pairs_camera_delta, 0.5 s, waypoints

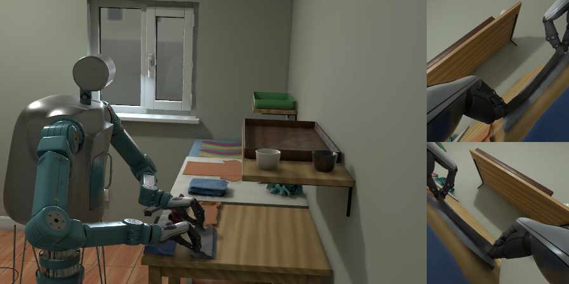R -57 340 1681, 61 71 34, 74 -67 7, 0, tips 14 42 126, 20 50 126, 4 47 126. L -48 294 1899, 62 79 -2, -74 59 33, 0, tips 15 -40 124, 23 -49 125, 5 -45 124. Base. Camera 710, 4 -98 -21

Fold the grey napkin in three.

R: position x=+1 y=-3 z=+1 grip=+18 thumb thumb_x=+1 thumb_y=-13 thumb_z=-2 index index_x=+1 index_y=+10 index_z=-1 middle middle_x=+0 middle_y=+17 middle_z=-1 | L: position x=+1 y=-2 z=-1 grip=+19 thumb thumb_x=+0 thumb_y=+10 thumb_z=+0 index index_x=-2 index_y=-17 index_z=+1 middle middle_x=+0 middle_y=-20 middle_z=+2
